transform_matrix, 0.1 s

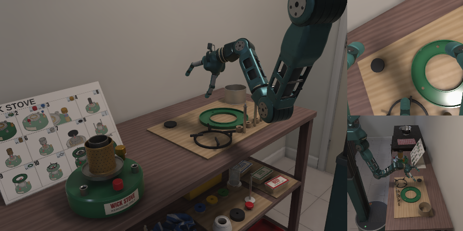R 576 -105 204, 59 -6 -80, -69 -56 -47, 133, tips 0 -75 152, 64 37 153, -65 37 153. Base. Camera -282 750 557, 72 -57 -39, -64 -77 -6
matrix: 0.419 -0.686 0.595 0.576 -0.827 -0.558 -0.061 -0.105 0.374 -0.467 -0.802 0.204; gripper: 0.133; thumb: 0.000 -0.075 0.152; index: 0.064 0.037 0.153; middle: -0.065 0.037 0.153
base: 0.000 0.000 0.000

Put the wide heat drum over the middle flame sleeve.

matrix: 0.333 -0.749 0.573 0.589 -0.864 -0.485 -0.132 -0.157 0.377 -0.451 -0.809 0.201; index: 0.065 0.037 0.152
